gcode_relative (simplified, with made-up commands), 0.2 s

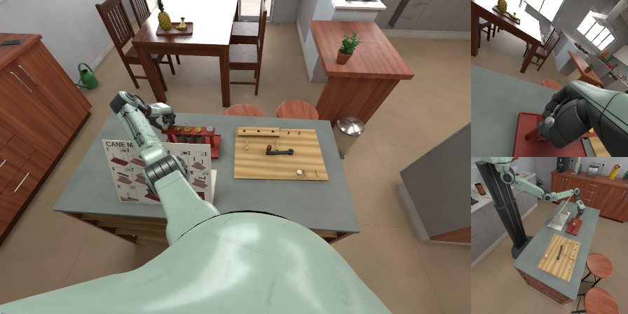R 674 474 158, 0 0 -100, 93 -37 0, 14, tips 28 39 147, 30 70 148, 3 75 150, -13 51 67. Base. Head 11 56. Camera 102 16 848, 55 10 -83, 19 -98 0

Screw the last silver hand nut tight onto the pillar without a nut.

G91 G1 X0.0 Y0.0 Z0.0 A0.0 B0.0 C0.0 S0.4
M100 (thumb) 0.1 -14.0 7.0
M100 (index) 1.1 7.1 3.3
M100 (middle) -0.5 11.1 6.4
